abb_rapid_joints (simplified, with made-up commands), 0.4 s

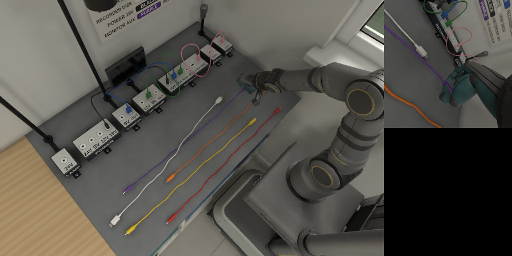R joints 12 11 -7 131 -33 -1 13, 453 -128 856, 0 -24 -97, 100 -3 0, 2, tips 15 27 90, 16 48 92, 5 37 55. Torso joints 492. Base. Camera 213 452 1655, 29 -34 -90, -69 -72 5
MoveAbsJ [11.9,11.2,-6.5,130.7,-33.5,-1.3,12.8], v10, fine, tool0;
g_MoveTo 2.5;
Set_thumb [14.8,27.4,90.0];
Set_index [15.8,47.5,92.1];
Set_middle [5.4,37.4,54.5];
Set_torso [492.4];
Set_base [0.0,0.0,0.0];

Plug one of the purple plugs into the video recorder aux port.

MoveAbsJ [34.5,6.6,16.8,129.8,-26.2,5.0,3.6], v300, fine, tool0;
g_MoveTo 0.0;
Set_thumb [14.7,30.6,88.6];
Set_index [16.4,43.7,90.4];
Set_middle [5.4,37.7,54.1];
